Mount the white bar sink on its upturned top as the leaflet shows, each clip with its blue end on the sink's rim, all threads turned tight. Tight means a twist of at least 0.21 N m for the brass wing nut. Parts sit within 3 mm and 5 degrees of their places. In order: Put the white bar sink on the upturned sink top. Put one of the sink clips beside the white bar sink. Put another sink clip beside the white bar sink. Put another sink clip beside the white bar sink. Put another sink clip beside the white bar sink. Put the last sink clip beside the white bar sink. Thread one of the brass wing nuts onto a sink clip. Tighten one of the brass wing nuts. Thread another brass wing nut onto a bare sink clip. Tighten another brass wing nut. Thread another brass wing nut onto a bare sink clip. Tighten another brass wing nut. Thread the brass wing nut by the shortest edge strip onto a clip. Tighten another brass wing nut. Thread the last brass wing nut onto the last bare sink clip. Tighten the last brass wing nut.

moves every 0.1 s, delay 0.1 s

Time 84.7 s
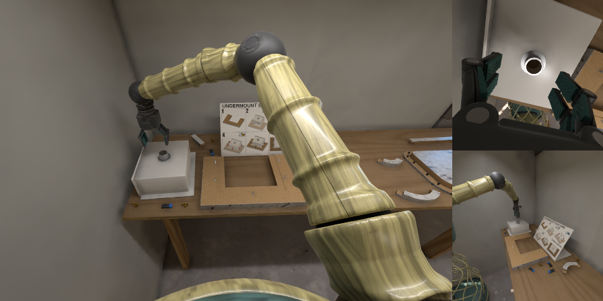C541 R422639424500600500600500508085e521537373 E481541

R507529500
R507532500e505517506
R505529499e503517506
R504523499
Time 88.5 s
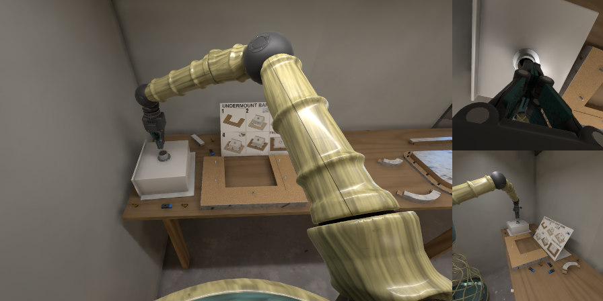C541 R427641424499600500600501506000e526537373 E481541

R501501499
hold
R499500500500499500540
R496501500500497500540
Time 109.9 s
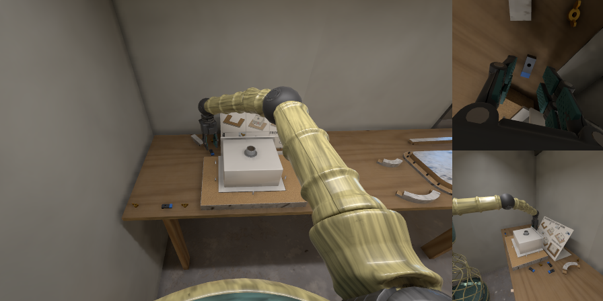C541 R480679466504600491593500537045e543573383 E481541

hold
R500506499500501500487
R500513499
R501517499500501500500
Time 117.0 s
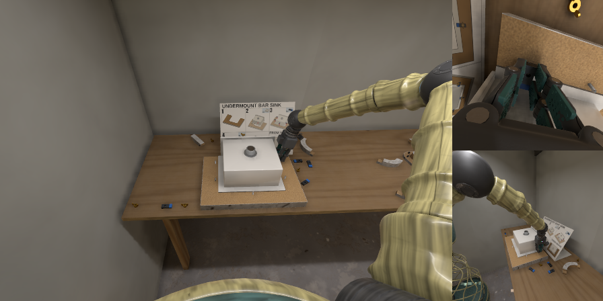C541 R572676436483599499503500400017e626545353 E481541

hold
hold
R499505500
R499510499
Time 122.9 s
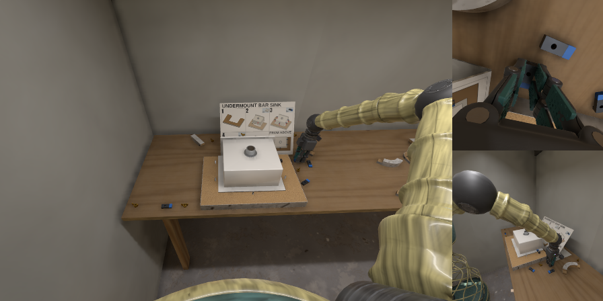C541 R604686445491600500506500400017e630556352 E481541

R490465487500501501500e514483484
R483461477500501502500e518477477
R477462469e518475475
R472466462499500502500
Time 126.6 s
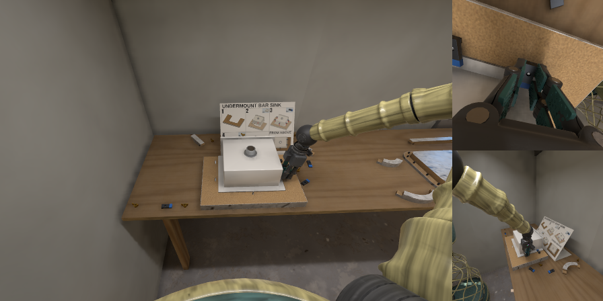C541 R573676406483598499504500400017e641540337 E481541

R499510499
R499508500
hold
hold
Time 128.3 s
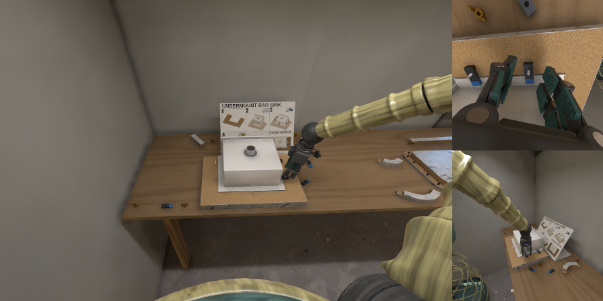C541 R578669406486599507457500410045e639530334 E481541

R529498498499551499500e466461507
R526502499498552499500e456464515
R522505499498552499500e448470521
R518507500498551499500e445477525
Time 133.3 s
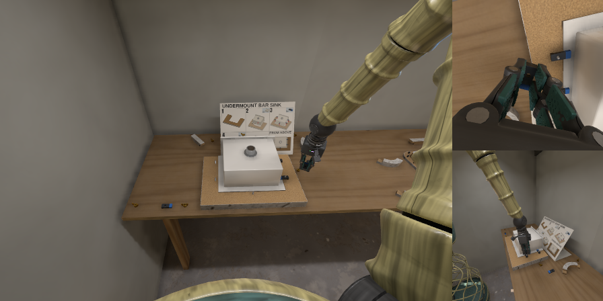C541 R588653401506599513409500542017e594490337 E481541

R452464484500490500500e484473475
R450467483500492500500e480475478
R447473482500493500500e476479482
R445480481500494501500e471482487
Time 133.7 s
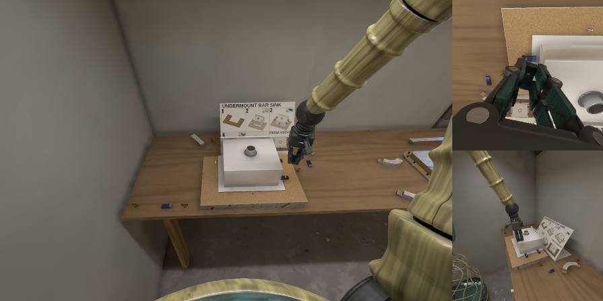C541 R568637395504599515403501525017e586477326 E481541

R444494481500493501500e464488497
R444508481501492501500e456496507
R452527484501491500500e447506521
R463542488500490500500e441517531
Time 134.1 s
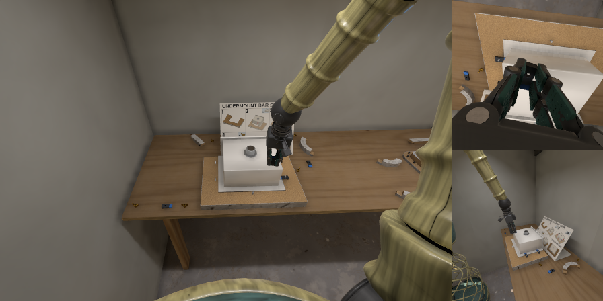C541 R544633387503599516401500514017e568471324 E481541

R475548492500490501500
R485545495500492501500
R492534496500495501500
R496523497501497501500
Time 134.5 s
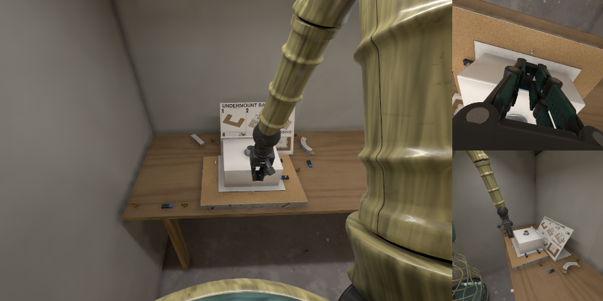C541 R532651383501599517400501500017e544480337 E481541

R498511499501498500500
R499503499500499500500
hold
R501500500
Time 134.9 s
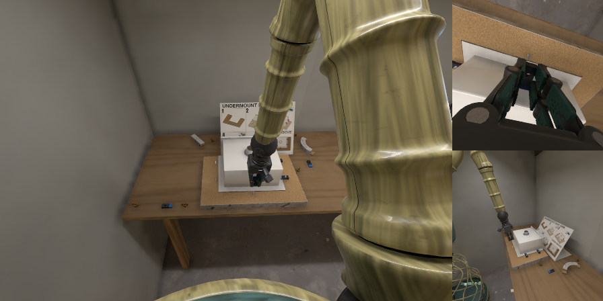C541 R531658382499598517400500496017e536484341 E481541

hold
hold
hold
R500500500
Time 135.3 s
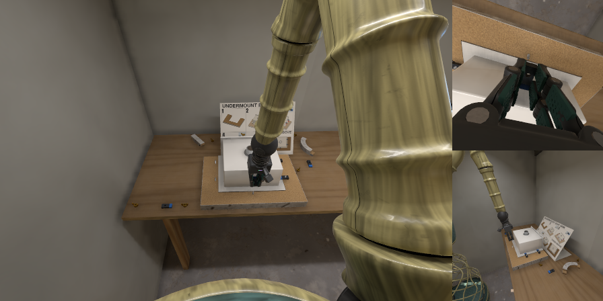C541 R531658382499598517400500496017e536485341 E481541

hold
hold
hold
R500508500
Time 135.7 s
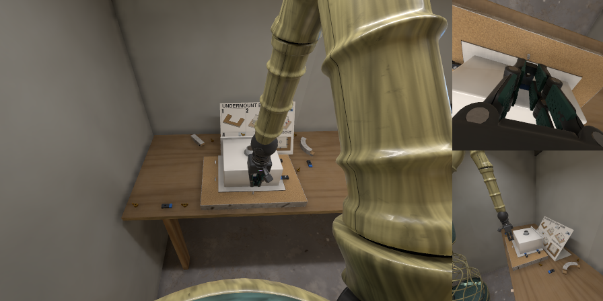C541 R531658383499598517400500497017e536485341 E481541

R500517501
R500524503
R499526504
R499524503
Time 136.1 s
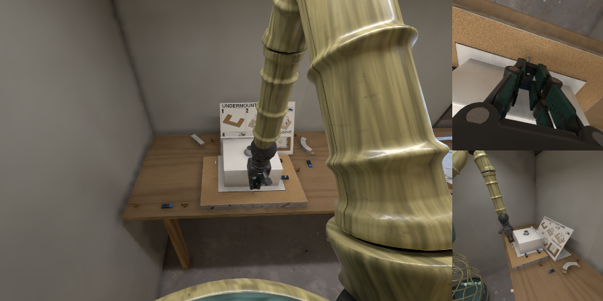C541 R531665383499599517400500496017e530490346 E481541

R500518502
R501510501
hold
hold
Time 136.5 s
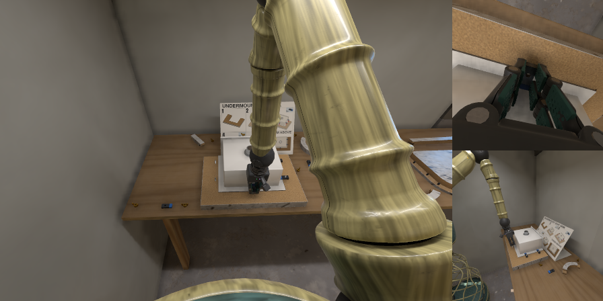C541 R531673384499599517400500497017e523498351 E481541

hold
hold
hold
R499503499500501500500
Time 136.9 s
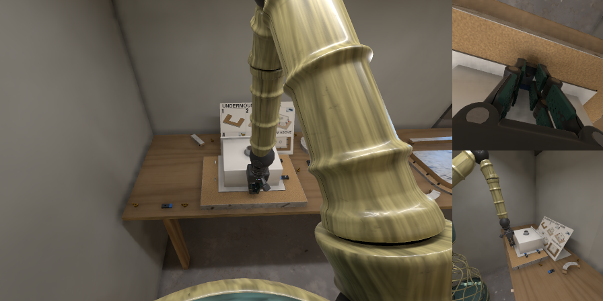C541 R531673384499598517400500497017e523498351 E481541

R499506499
R500507500e488508503
R500507500e489507503
Re494504502
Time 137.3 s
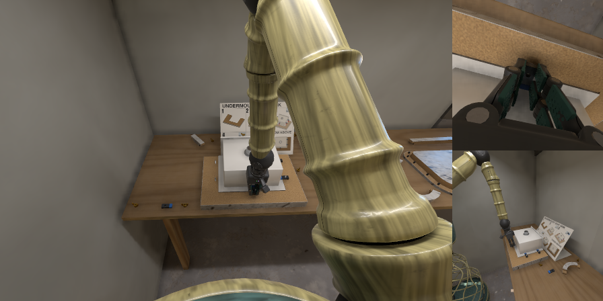C541 R531676384499599517400500497017e520500352 E481541

hold
hold
hold
R500506500
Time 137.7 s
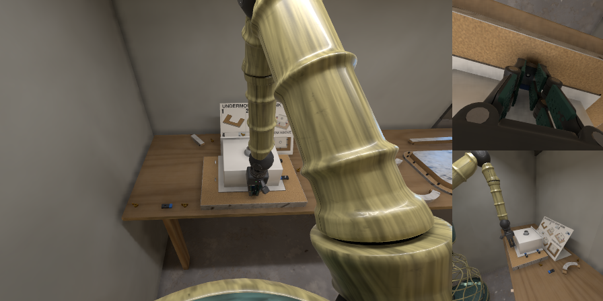C541 R531676384499598517400500497017e518502353 E481541

R500511500
R499508500
R500502499
R500501499
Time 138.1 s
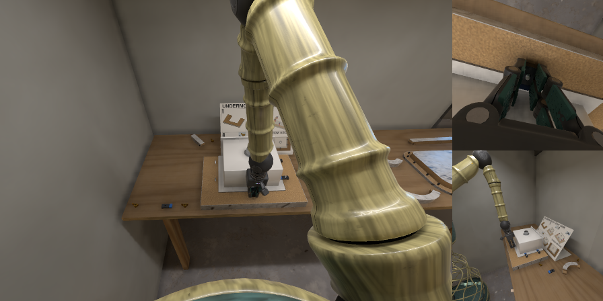C541 R531679384499598517400500497017e516504354 E481541

hold
R500501500500500500512
hold
hold
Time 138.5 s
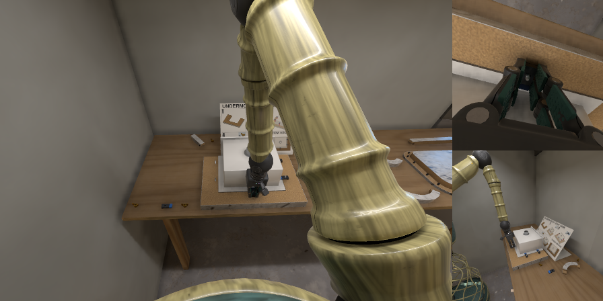C541 R531679384499598517400500497025e516504354 E481541

hold
hold
hold
R500491500
R502482499500501500516
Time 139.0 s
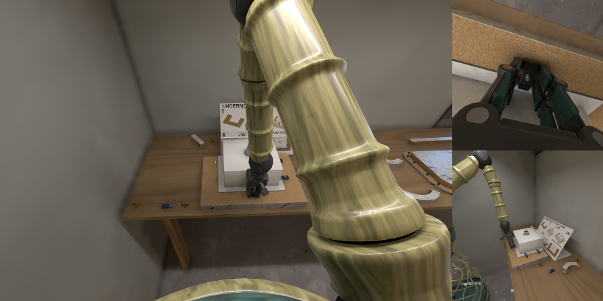C541 R531679384500599517400500497029e516505354 E481541

R516479493500504500500
R532481488500509500500
R546486485499515500500
R556491485499520500500
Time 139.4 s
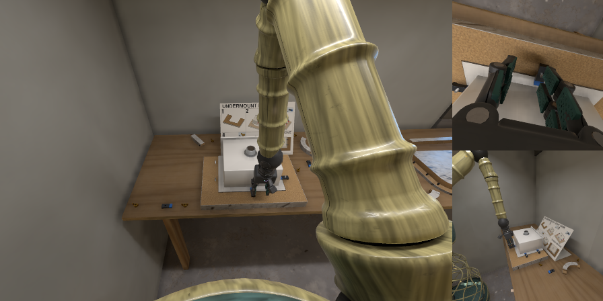C541 R541670381501598517400500507045e524497350 E481541

R562494488499527500500
R562495494499533500500
R560497504499540500500
R555498516499547500500
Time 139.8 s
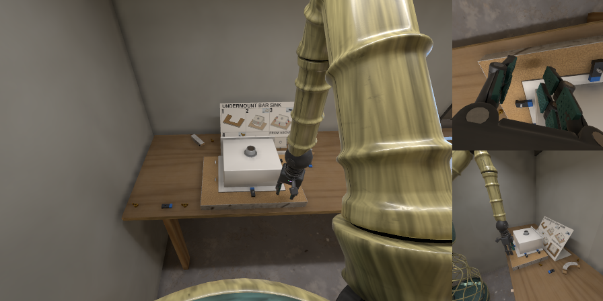C541 R568668376507599514413500549045e545493350 E481541

R545499529499552500500
R534500538499553500500e531511506
R525501544499553501500e520516511
R520502548500553501500e507520515
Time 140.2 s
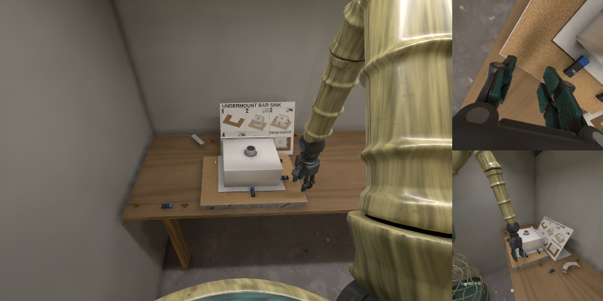C541 R586668389513599503473500596045e565495351 E481541

R517504551501553501500e499524519
R515504552501553500500e495528521
R515505553501553501500e493531522
R517507552502552501500e493535523
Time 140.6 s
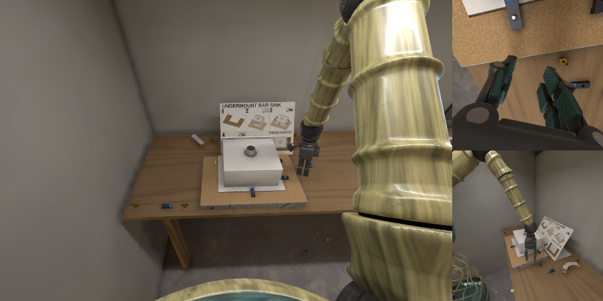C541 R594670412510599493552501586045e567505359 E481541

R524509551502552500500e496539523
R530511548502550500500e502543523
R534513539502540500500e509541519
R534514529502529500500e514536514
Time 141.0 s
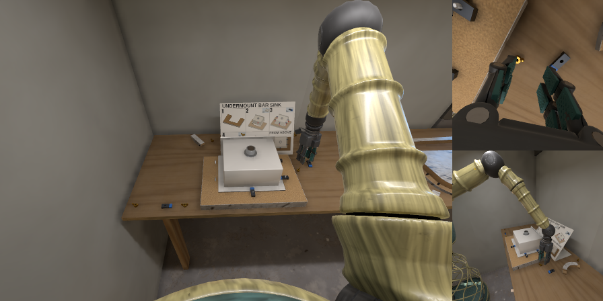C541 R605674433503599489597500526045e565523369 E481541

R528511518502517500500e514527509
R520507511501507499500e512517505
R510503505501502499500e507508502
hold
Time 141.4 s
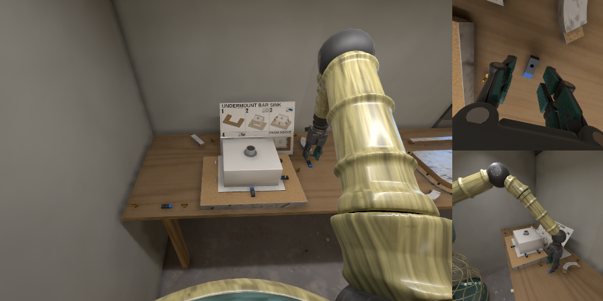C541 R616679441500599490600500503045e570536374 E481541

hold
hold
hold
hold
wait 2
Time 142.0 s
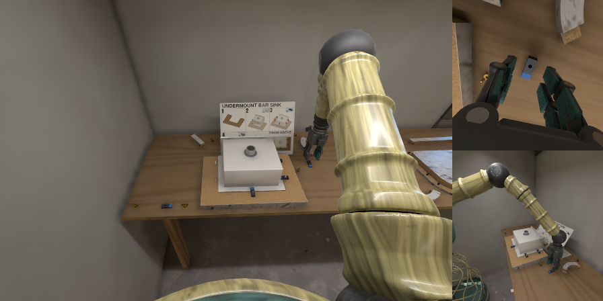C541 R616679441500600490600500503045e571536374 E481541

hold
R501505498500502500487
R502512498500503500500
R502517498500503500500
R501517499500502500500
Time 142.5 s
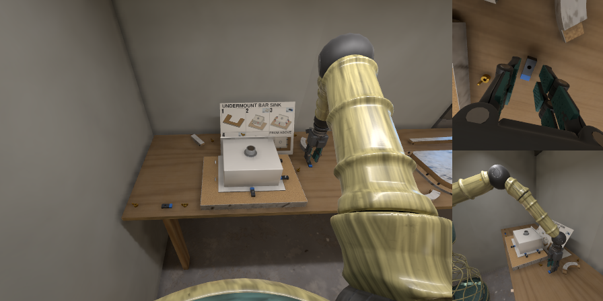C541 R617682441500600490600500500032e571538375 E481541

R500514499
R499511499500501500500
R499506499
hold
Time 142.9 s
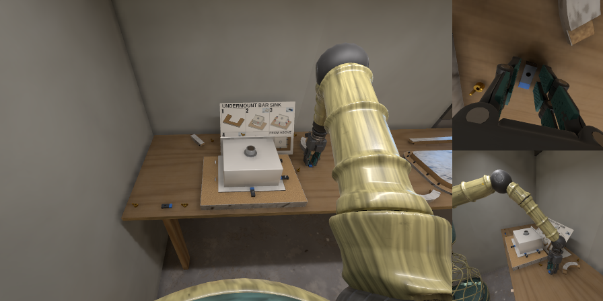C541 R617688440500599490600500498032e572543376 E481541

hold
hold
R500498500
R500497501
R499498501
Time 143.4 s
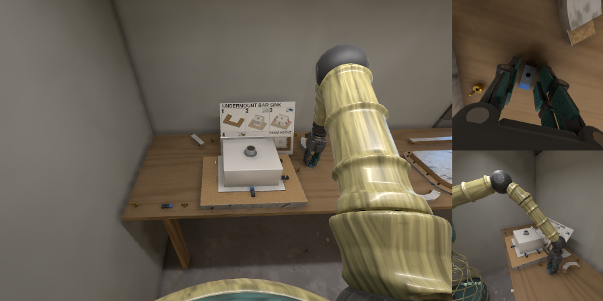C541 R617688441500600490600500498032e572544376 E481541

hold
hold
R500499500
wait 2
R499499499500500500468
hold
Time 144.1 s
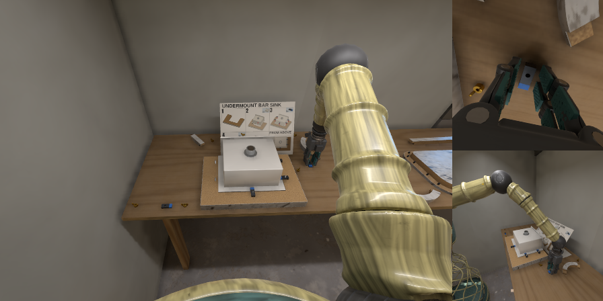C541 R617688441500600490600500498032e572544376 E481541

hold
hold
hold
R500499500
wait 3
R499490499500499500500
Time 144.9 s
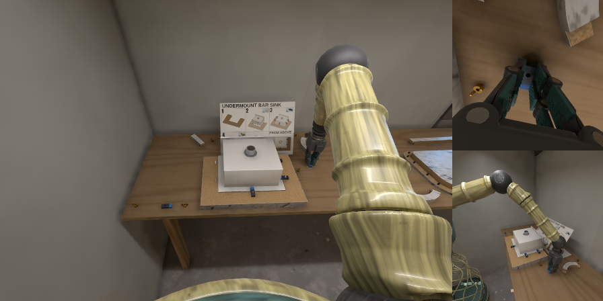C541 R617688441500599490600500498017e572544376 E481541

R498479499500497500500
R491466499500490500500
R483458498499481500500
R470453498499475499500
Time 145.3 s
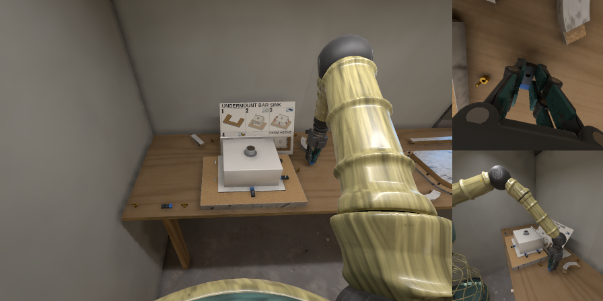C541 R616680441500600490600500505017e571537374 E481541

R460452498498472499500e477457484
R453454497498471499500
R451457496498469499500
R448461496498466499500
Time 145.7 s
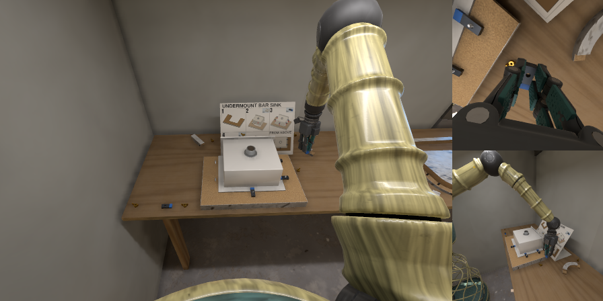C541 R600660440505599490590500544017e562518367 E481541

R445464496498465499500
R443469495498469499500e474471481
R441473495499475499500e474476482
R440476496499480499500e471480483
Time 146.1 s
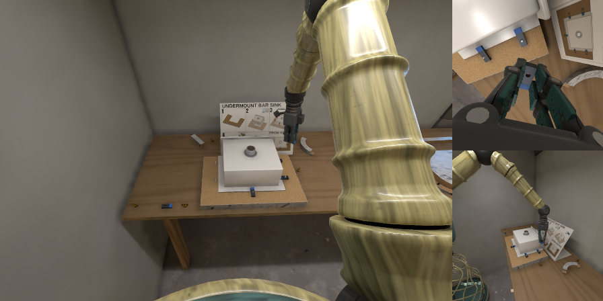C541 R577645439512599492557500582017e549504359 E481541

R440476496499484500500
R439477496499486500500
R439479496500487500500
R438482496500488500500
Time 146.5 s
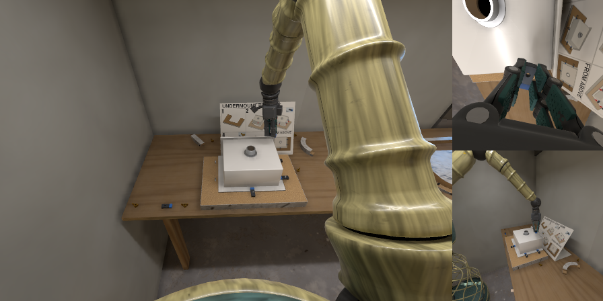C541 R551635437515599495533500594017e535496352 E481541

R437485496500488500500e472494487
R437492497500489500500e472499490
R437498497500489500500e470503493
R438508497499490500500e469509498
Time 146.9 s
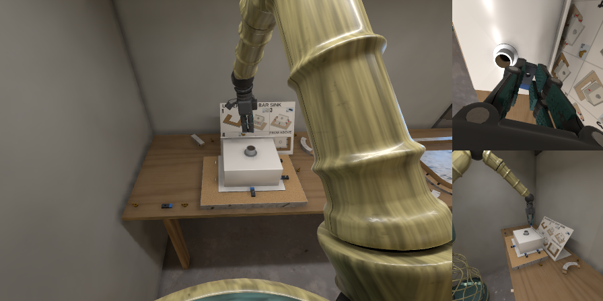C541 R523628436516599498516500599017e521493346 E481541

R440518496500491500500e468516502
R447532497500492500500e470523507
R456542498500494500500e473529511
R469546499500496500500e478530513
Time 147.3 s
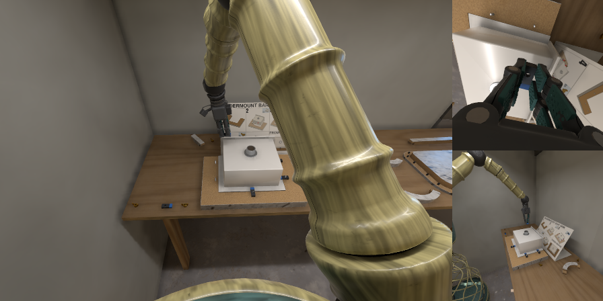C541 R497636435518598499501500600017e507500347 E481541

R480544499e484528513
R489534499501499501500
R494523499
R498511499
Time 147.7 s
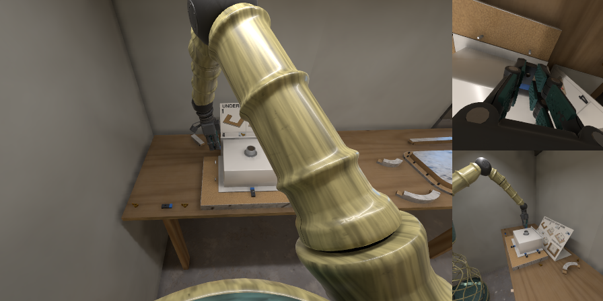C541 R487655434518598500497500600017e499512352 E481541

hold
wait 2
R500500500
hold
R500500500
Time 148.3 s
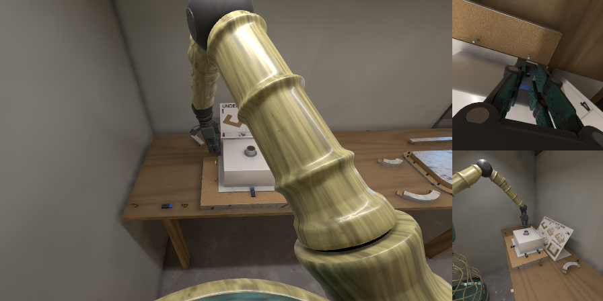C541 R486658434517599501497500600017e498514353 E481541

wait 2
R501508500
R502517500
R502524500
R502526500
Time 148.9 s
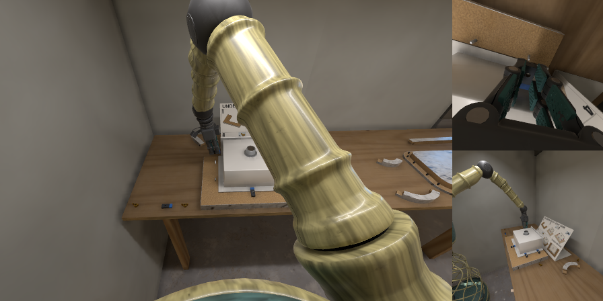C541 R487662434517599500497500600017e498517355 E481541

R502524499
R501518499
R500510499
R500503500
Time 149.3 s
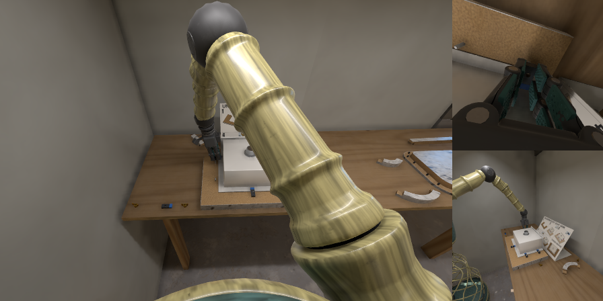C541 R488672434517599500497500600017e496523357 E481541

hold
hold
hold
R499500499499500499500
R499501499
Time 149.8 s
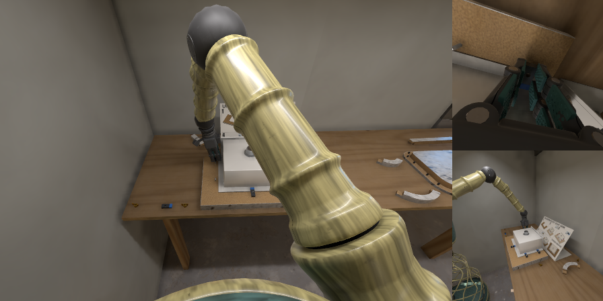C541 R488673434517599500497500600017e496524358 E481541

R500503499500499500500
R500505499
R500506500
R500506500
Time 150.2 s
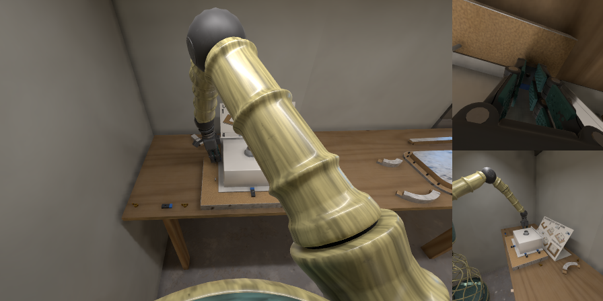C541 R487675434518598500496501600017e496525358 E481541

R500504500
hold
hold
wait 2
R499505499
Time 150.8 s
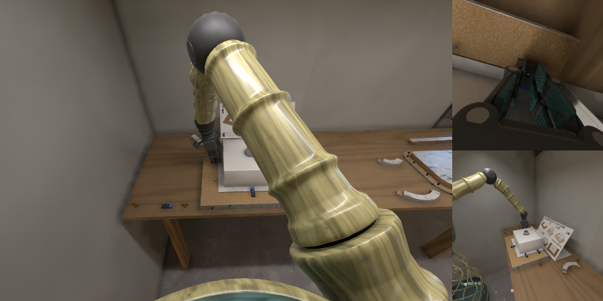C541 R488676434518598500496500600017e496527359 E481541

R500510499
R500509500
hold
hold
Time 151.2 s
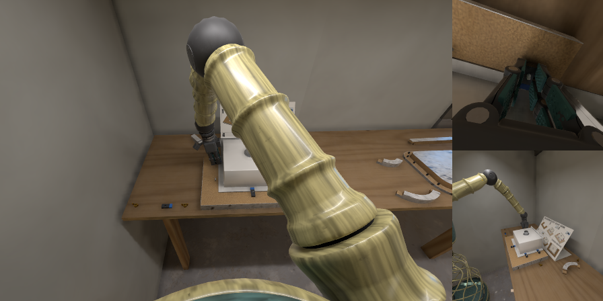C541 R488679434518598500496501600017e495529360 E481541

R500501499500500500512
hold
hold
hold
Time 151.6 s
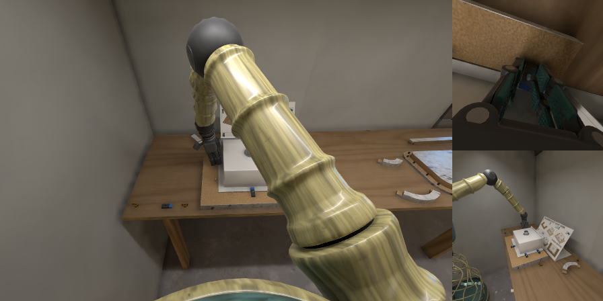C541 R488679434518598500496501600029e495529360 E481541

hold
hold
R500491500e504493499
R498481499e504486495
R493472492e501477488
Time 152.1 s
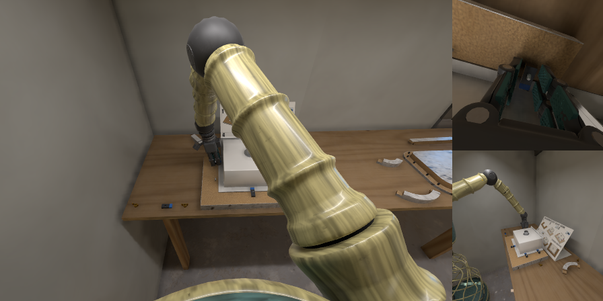C541 R488678434518598500496501600030e496528359 E481541

R485467483500500501515e496472482
R474467473e489469475
R466471463500500501500
R462479458
